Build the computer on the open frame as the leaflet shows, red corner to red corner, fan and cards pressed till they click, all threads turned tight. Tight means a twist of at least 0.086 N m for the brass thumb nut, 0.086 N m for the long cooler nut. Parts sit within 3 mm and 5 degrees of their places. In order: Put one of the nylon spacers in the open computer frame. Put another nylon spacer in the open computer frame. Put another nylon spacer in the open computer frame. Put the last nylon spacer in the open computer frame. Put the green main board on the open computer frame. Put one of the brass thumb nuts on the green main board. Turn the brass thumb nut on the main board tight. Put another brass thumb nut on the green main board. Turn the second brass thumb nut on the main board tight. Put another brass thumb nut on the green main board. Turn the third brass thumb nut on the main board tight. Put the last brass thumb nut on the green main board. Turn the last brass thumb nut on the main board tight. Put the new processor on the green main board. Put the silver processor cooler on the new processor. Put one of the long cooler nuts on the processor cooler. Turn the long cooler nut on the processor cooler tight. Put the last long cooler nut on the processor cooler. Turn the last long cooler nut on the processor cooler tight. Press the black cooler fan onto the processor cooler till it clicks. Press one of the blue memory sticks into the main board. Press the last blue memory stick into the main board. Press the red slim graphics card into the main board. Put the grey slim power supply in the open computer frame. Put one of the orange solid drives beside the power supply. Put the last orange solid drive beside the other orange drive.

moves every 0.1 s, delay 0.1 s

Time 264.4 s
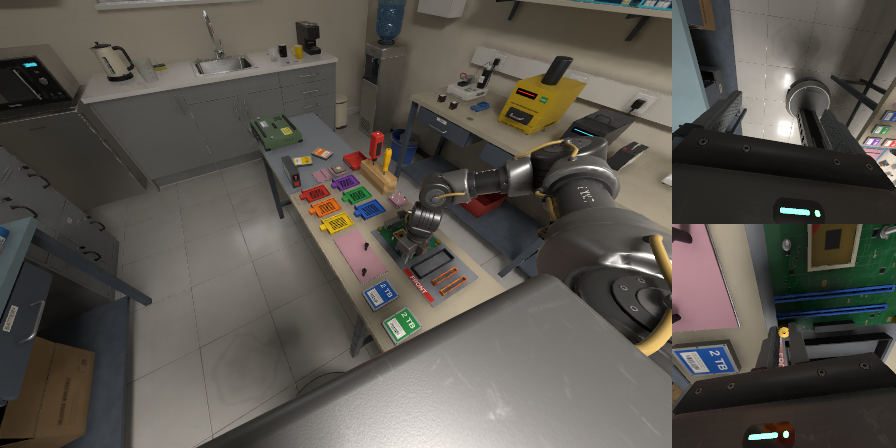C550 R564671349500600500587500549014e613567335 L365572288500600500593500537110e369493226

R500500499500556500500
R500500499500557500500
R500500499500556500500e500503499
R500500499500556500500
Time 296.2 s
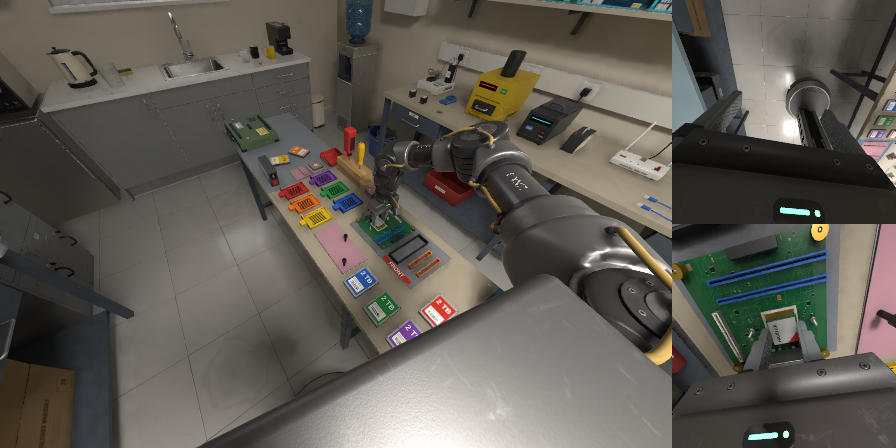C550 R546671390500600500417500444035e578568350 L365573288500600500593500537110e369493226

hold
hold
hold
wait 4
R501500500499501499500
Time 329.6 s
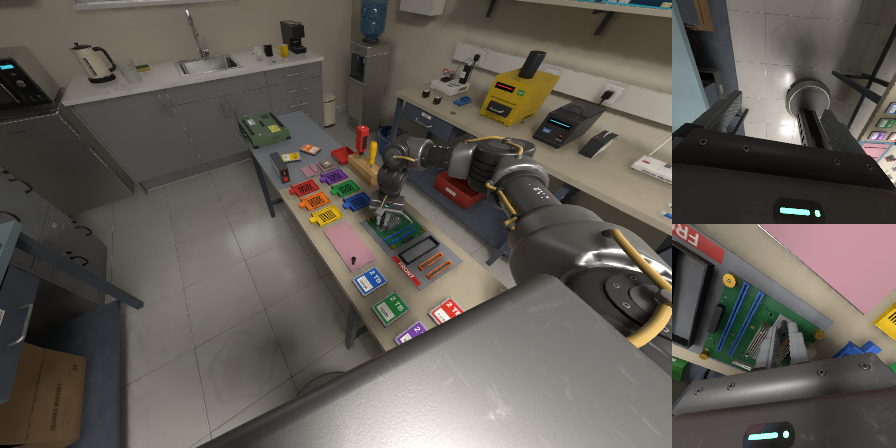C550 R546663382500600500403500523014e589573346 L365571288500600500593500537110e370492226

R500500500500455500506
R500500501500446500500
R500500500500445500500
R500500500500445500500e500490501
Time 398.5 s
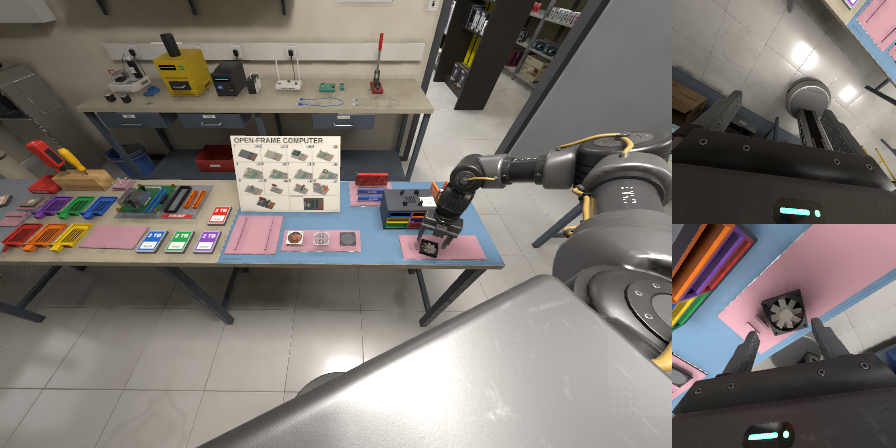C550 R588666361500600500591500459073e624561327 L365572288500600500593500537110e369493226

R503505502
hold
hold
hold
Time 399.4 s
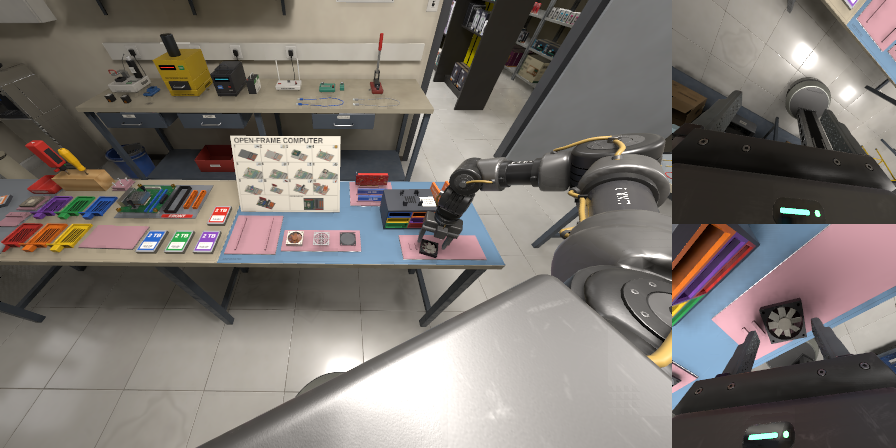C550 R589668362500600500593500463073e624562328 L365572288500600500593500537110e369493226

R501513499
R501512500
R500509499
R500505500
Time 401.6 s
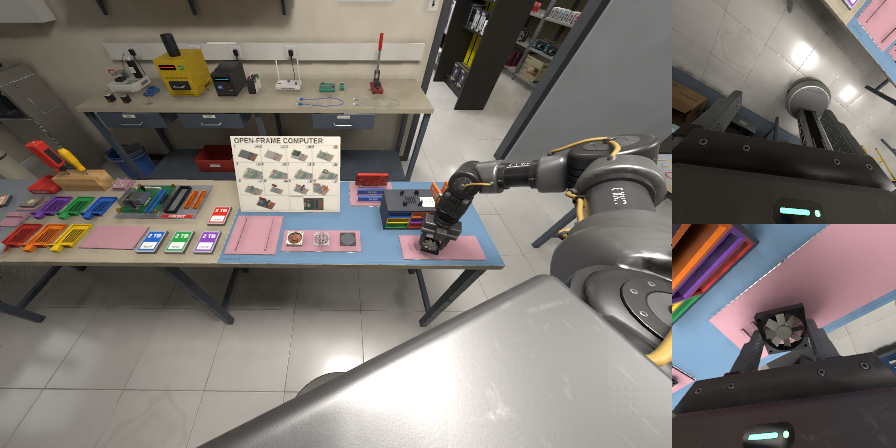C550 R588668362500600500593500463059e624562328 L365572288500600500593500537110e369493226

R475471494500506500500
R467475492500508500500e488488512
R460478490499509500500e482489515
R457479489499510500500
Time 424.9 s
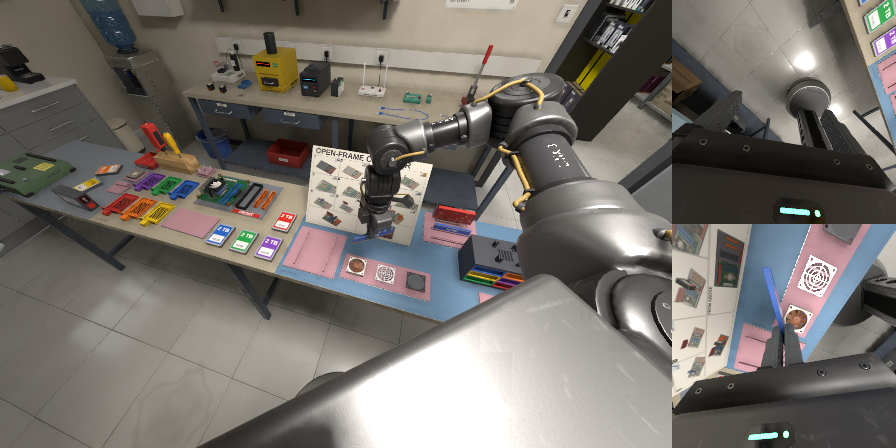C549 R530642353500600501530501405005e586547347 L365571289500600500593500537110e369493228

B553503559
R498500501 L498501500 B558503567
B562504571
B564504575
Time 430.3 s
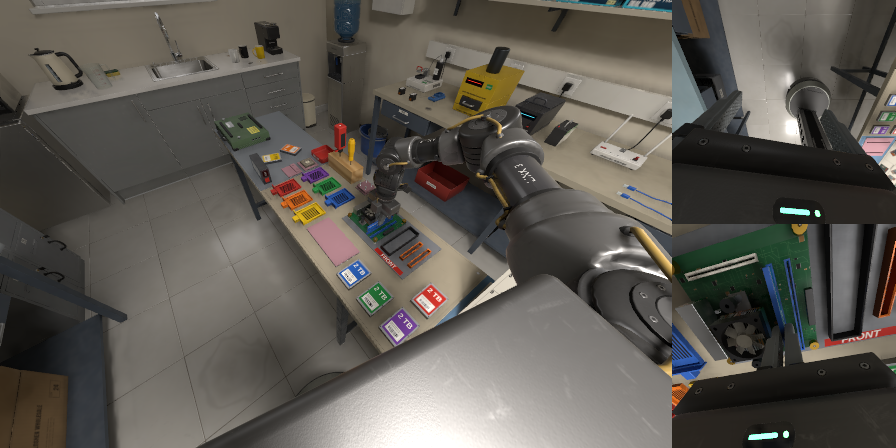C550 R545666386500600500557500418005e580562350 L365572288500600500593500537110e370493226

R500505500
R500505500
hold
hold
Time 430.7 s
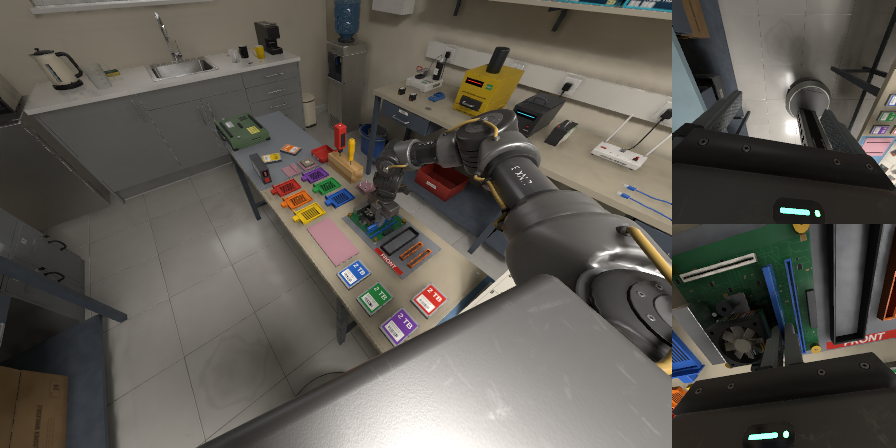C550 R545668386500600500557500418005e580563350 L365572288500600500593500537110e369493226

hold
R500503500500500500500
R500506500
R500508500
R500509499
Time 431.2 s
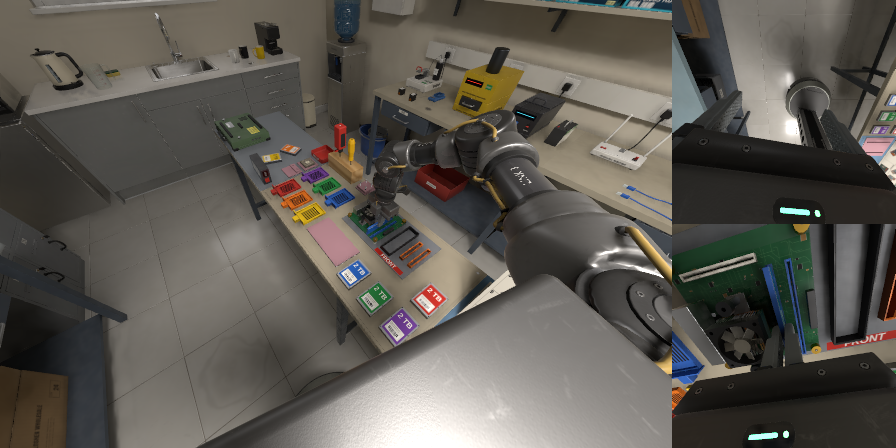C550 R545669387500600500557500418005e579563351 L365572289500600500593500537110e370493227

R500510500
R500511499
hold
hold
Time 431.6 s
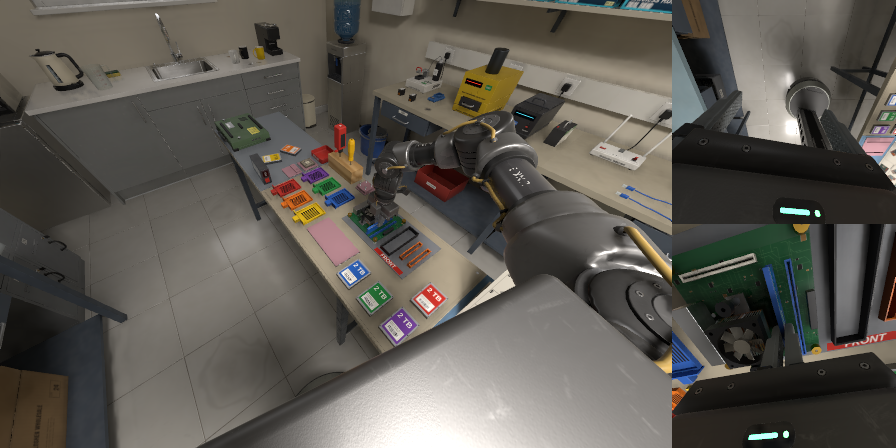C549 R545669387500600501557500418005e579564351 L365572289500600500593500537110e369493227

hold
R500507499
R500503499
R500500499
R500498499
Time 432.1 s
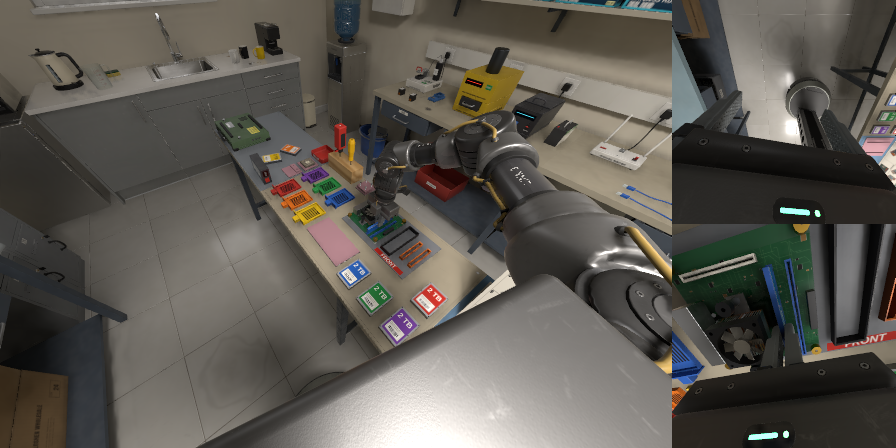C550 R545669387500600501557500418005e580563350 L365572288500600500593500537110e370493226

hold
hold
R500499499500500500500
hold
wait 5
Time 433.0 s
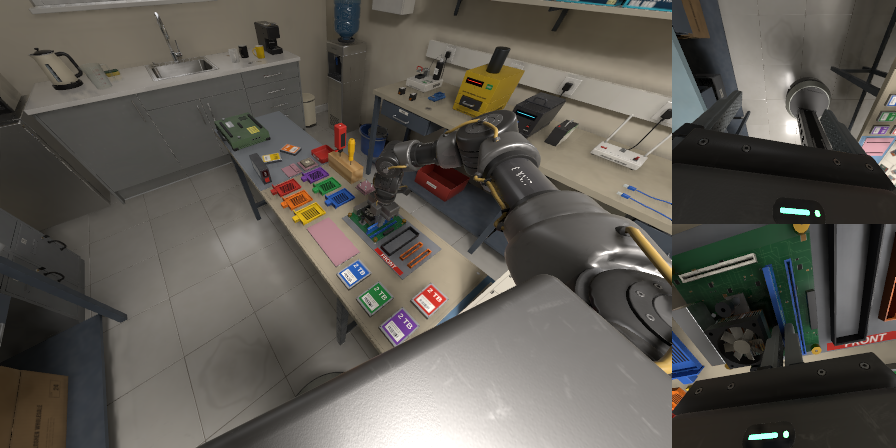C550 R545669386500600500557500418005e580563350 L365572288500600500593500537110e370493226

hold
R500499499500500500510
R500499499500500500508
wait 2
R500496500
R500478500
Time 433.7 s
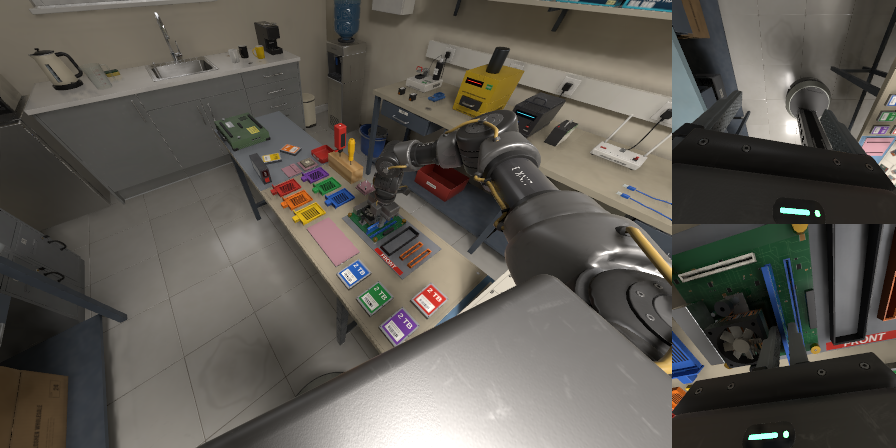C550 R545668386500600500557500418013e580563350 L365572288500600500593500537110e370493226

R500462498
R501460493500502500500
R501467484499504500500
R502475474499507500500
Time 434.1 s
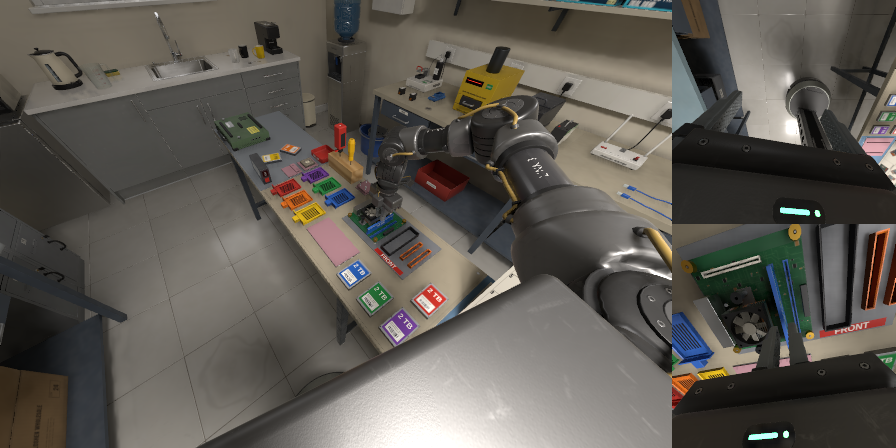C550 R545656385500600501556500417013e584555349 L365572288500600500593500537110e370493226

R502482465500509500500
R502488455500512500500e523490492
R503491451500513500500e520493492
R503494452499512500500
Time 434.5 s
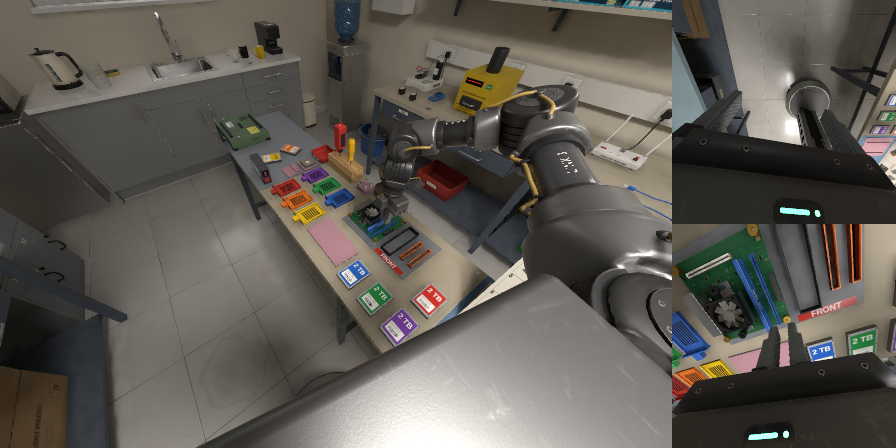C550 R545648371500600501545501411013e594550346 L365572288500600500593500537110e369493226

R502497460499510500500
R501499472499507500500
R500500483499504500500
R500500492499502500500
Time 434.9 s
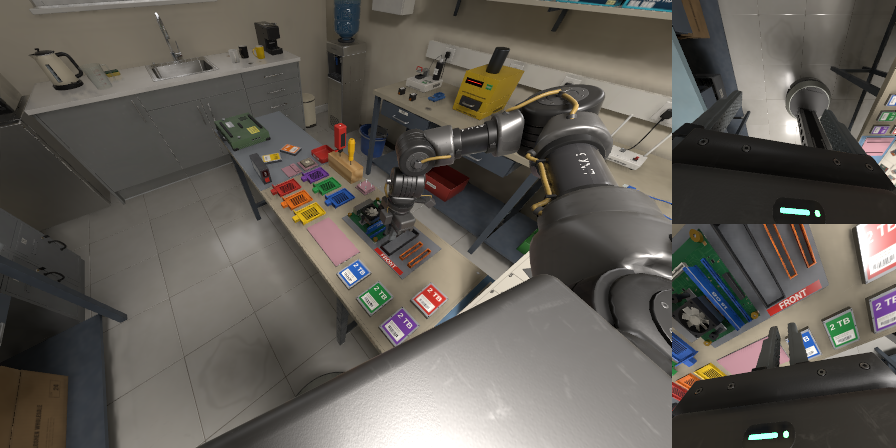C550 R546645354500600501531501405013e600550344 L365572288500600500593500537110e370493226

hold
hold
R500500500500500500500
B497500497
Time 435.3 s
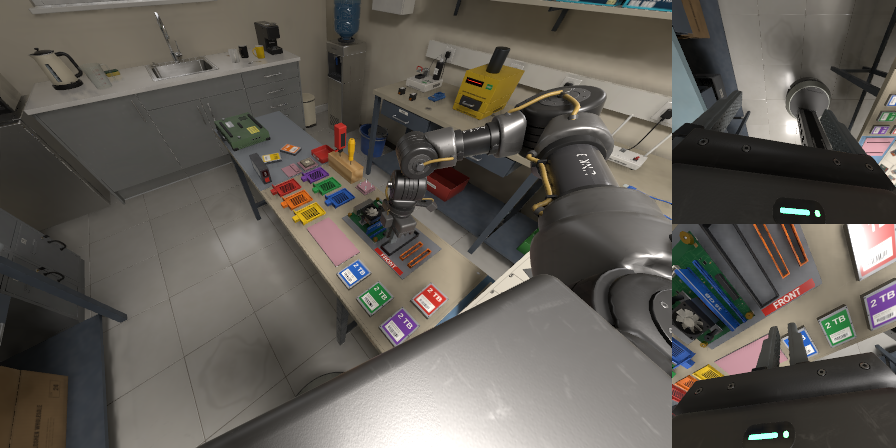C550 R546645352500600500530500404013e600550344 L365572288500600500593500537110e370493226

B490500487
B479500474
R504499498 L503498498 B468501461
B459502450
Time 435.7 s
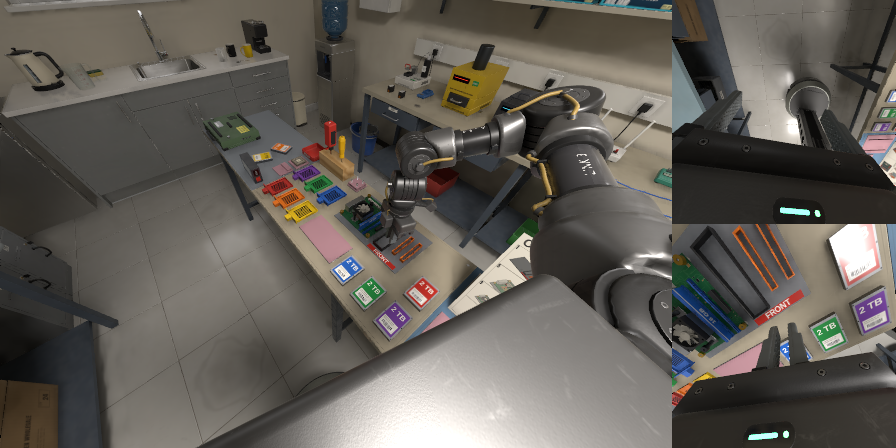C550 R547646351501600500530499404013e599550345 L366572288501600500593499537110e370492224

L505497496 B452503440
R502499497 L503498498 B446503434
B442504430
B439504425
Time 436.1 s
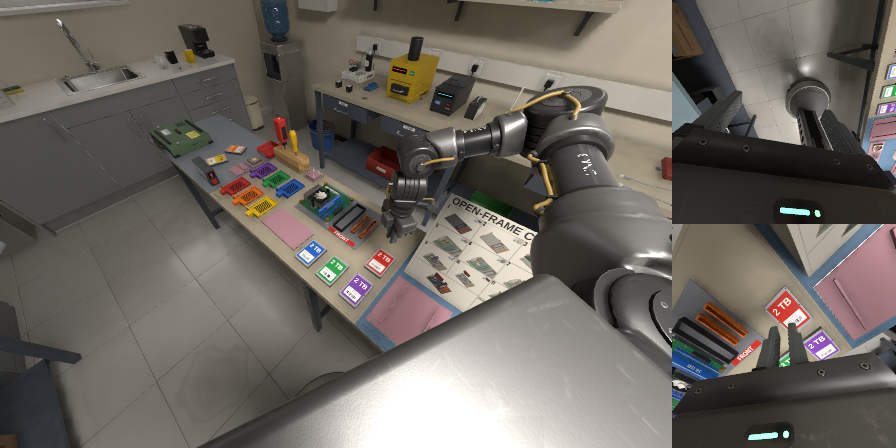C550 R546646351500600500530500404013e595550348 L365571289500600500593500537110e368493226

B438504423
L501499498 B440504427
B443504430
B448503436
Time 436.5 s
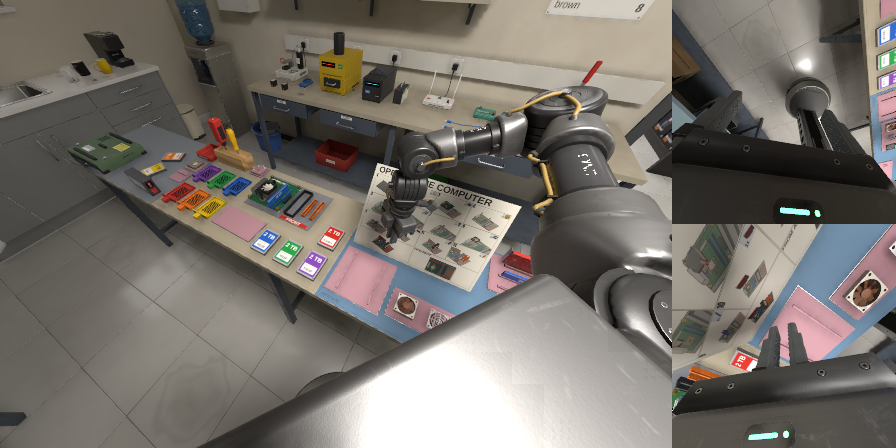C550 R546646352500600500530500404013e595550349 L365571289500600500593500537110e368493226

B456503447
L495502501 B464502456
B473501468
R498501502 B484501482
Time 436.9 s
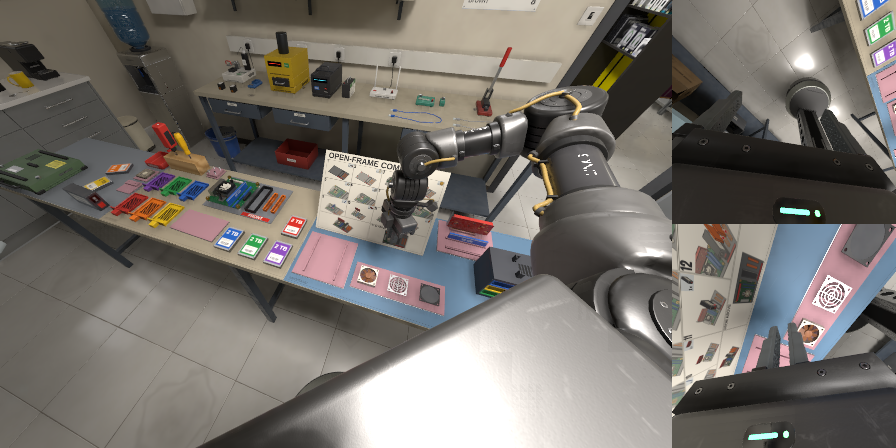C549 R546645352500600500530500404013e598550347 L365571289500600500593500537110e369493227

R497501503 L497502501
hold
hold
hold
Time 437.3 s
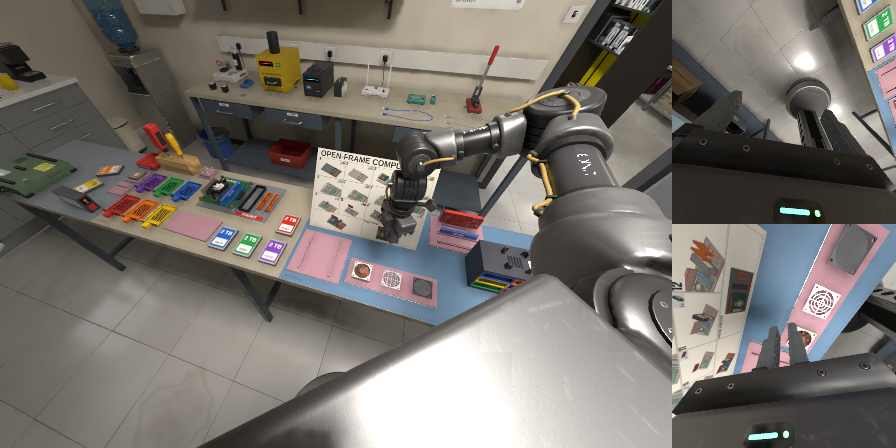C550 R546646352500600500530500404013e600550344 L365572288500600500593500537110e370493226

hold
hold
hold
R499500500
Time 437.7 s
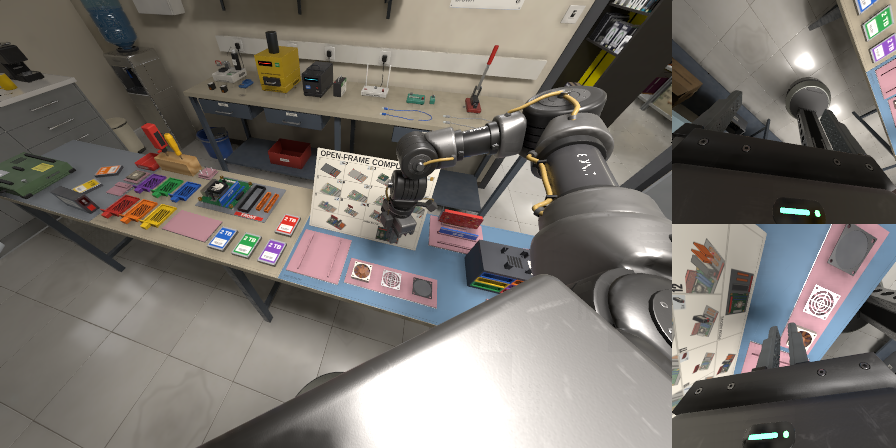C550 R546645352500600500530500404013e600550344 L365571289500600500593500537110e369493226

hold
hold
R501500500
R506500499500501500500
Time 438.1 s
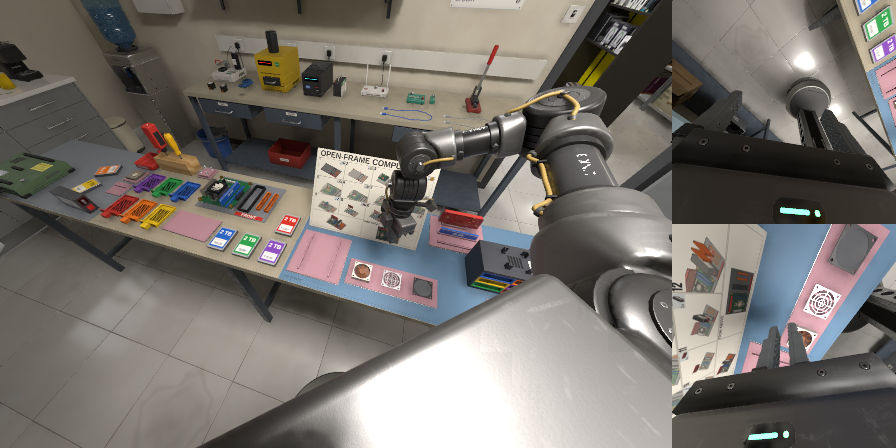C550 R546646352500600500530500404013e600550343 L365572288500600500593500537110e370493226

R513500499500503500507
R524500500500505500500
R535501500500507500500
R544501500500509500500
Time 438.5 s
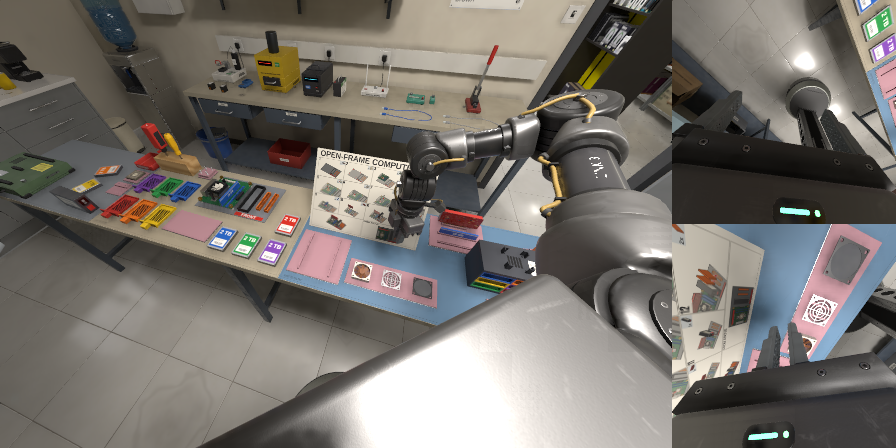C550 R554646352500600500524500403013e605550341 L365572288500600500593500537110e370493226

R550501501500511500500
R552501504500511500500
R552501507500511500500
R551501511500512500500e529500472
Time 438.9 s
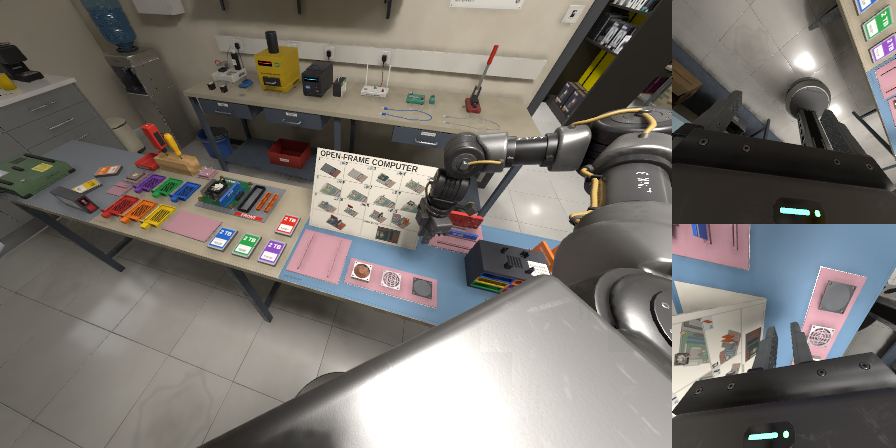C550 R575646353500600500509500400020e622552330 L365572289500600500593500537110e369493226

R549501514500512500500
R548502519500512500500
R546502523500511499500
R543503527501511499500
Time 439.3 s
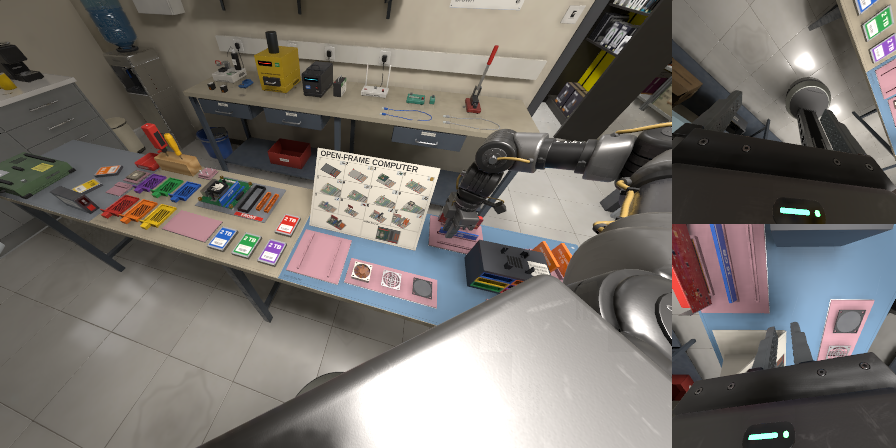C550 R596647359499600499491499400020e633553319 L365572289500600500593500537110e370493226

R540505528501511500500
R535510528500509500500
R530515526500508499500
R523519520500506499500
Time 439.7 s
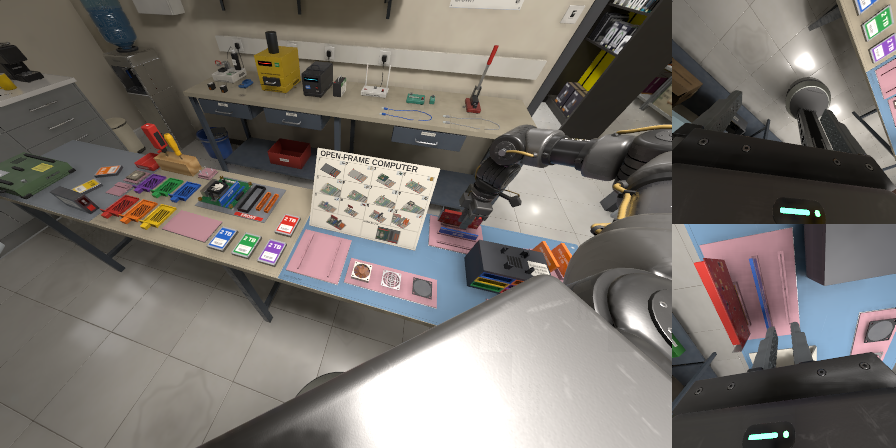C550 R613650371499600499477499403020e633554319 L365572288500600500593500537110e369493226

R517521514501505499500e490505512
R509517508
R504510504501501500500
R501505501
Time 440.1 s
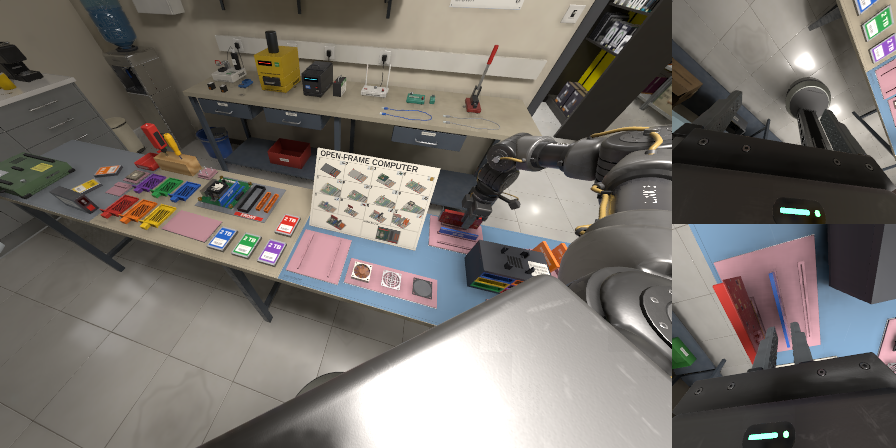C550 R619658376500600500471500404020e628557323 L365572288500600500593500537110e369493226

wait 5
R500500500
hold
hold
R500502500
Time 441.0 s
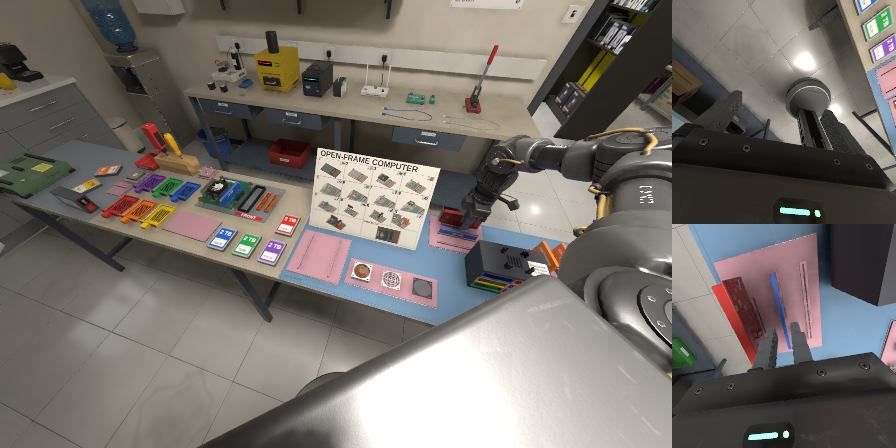C550 R619659376500600500471500404020e628557324 L365572288500600500593500537110e369493226

R500505500
R501509500500501500500
R501513501
R501517501
